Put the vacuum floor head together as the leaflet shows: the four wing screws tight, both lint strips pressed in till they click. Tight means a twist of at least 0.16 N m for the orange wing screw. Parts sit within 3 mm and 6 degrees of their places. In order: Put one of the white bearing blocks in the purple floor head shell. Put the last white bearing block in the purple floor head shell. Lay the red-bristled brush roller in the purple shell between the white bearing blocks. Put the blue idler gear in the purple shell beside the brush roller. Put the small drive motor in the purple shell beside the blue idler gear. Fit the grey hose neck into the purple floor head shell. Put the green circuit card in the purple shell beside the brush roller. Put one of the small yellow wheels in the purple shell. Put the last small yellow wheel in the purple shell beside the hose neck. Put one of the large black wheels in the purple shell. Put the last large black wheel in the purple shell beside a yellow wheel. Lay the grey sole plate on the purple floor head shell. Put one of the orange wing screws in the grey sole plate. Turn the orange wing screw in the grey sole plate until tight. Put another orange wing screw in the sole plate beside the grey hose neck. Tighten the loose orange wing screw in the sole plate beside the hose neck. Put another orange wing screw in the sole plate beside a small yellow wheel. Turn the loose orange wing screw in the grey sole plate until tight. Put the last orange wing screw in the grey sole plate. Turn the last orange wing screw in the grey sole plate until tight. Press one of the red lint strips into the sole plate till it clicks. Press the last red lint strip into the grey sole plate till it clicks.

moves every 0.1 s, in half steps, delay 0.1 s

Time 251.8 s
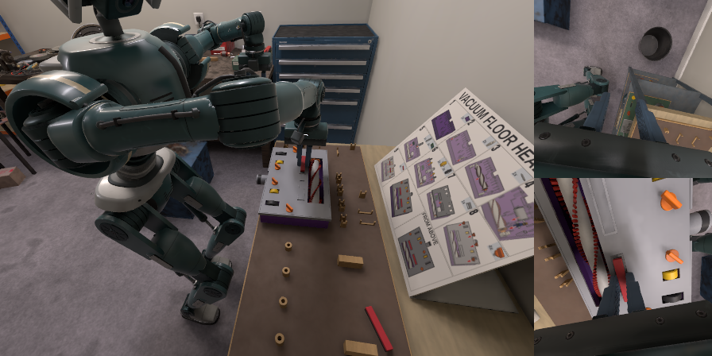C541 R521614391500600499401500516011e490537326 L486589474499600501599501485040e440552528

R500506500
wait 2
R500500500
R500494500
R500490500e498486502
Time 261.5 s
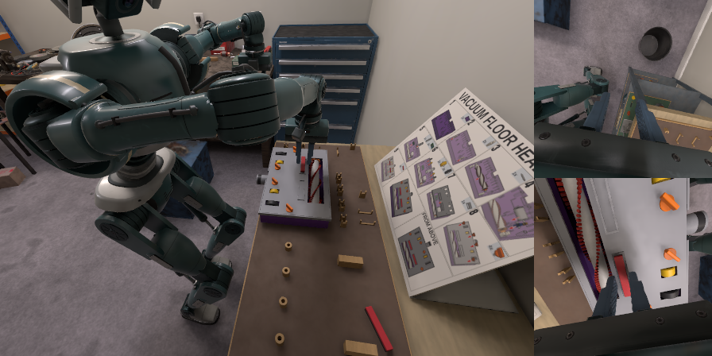C541 R521610391500600500401500515019e489535325 L486589474499600501599501485040e440552528

R509480459500496500505
R515486432500494500500
R519488410500492500500
R521490394500490500500e475494427
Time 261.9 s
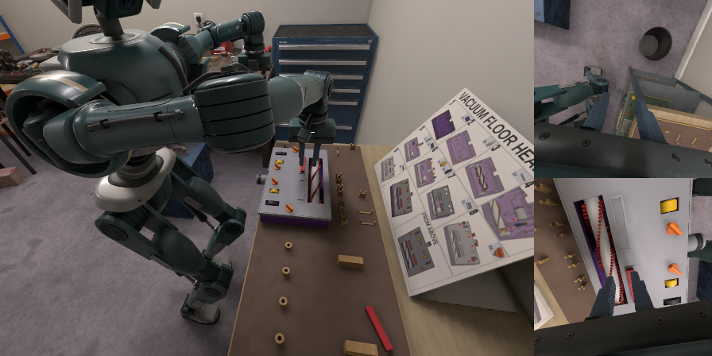C541 R524606377500600500401500511024e486534314 L486589474499600501599501485040e440552528

R522492386500488502500e469490428
R524492378498486502500e465498427
R526494379498488500500e464506431
R526496381500488500500e464508437
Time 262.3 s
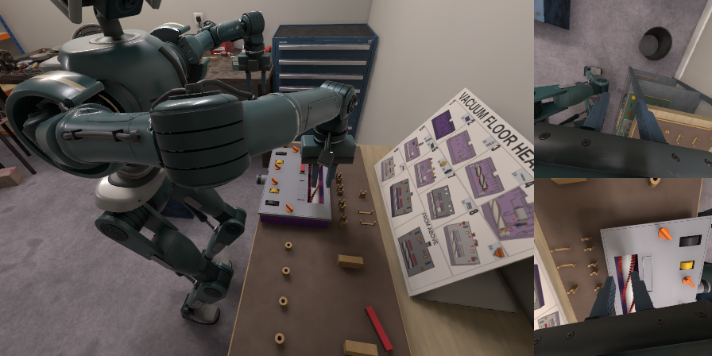C541 R528605356499600500400499503024e481533302 L486589474499600501599501485040e440552528

R524498380500488500500
R524500380498488500500
R524502378498488500500
R524502380498488500500
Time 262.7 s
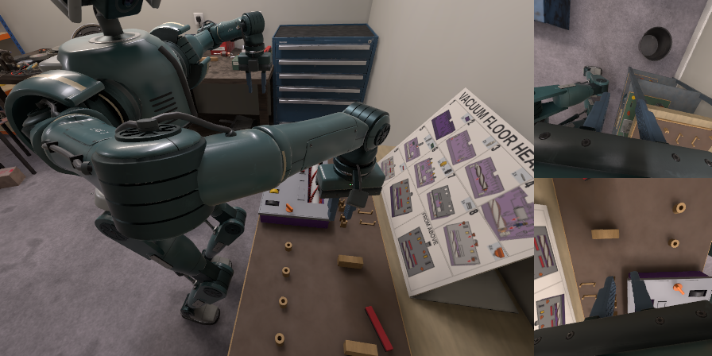C541 R534604327500600499400499493024e472536288 L486589474499600501599501485040e440552528

R524504378500488500500
R526506381500488500500
R523508382498488500500e490510488
R520510396498488500500
